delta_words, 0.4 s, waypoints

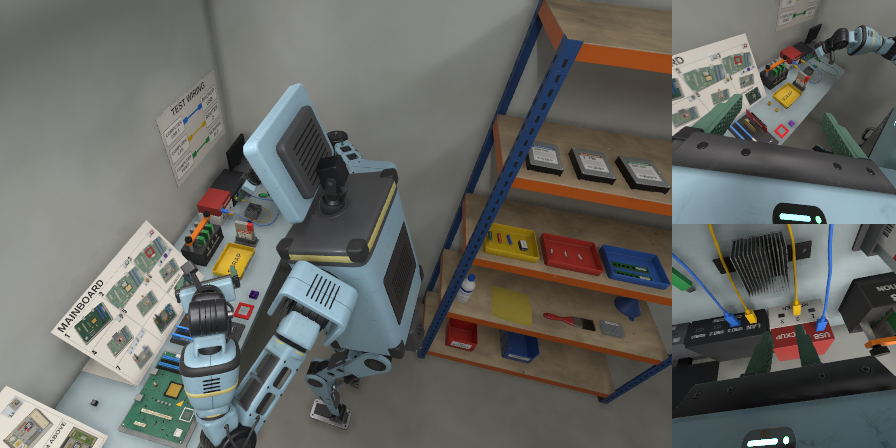R -349 1061 1178, -54 84 8, -15 -1 -99, 31. L -279 767 549, -29 50 82, 94 -2 35, 110. Base. Camera 1174, 4 72 70, 100 -5 0

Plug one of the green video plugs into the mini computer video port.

R right 82 down 50 away 129 ccw 10 tipleft 2 open 7 L right 0 B500500500
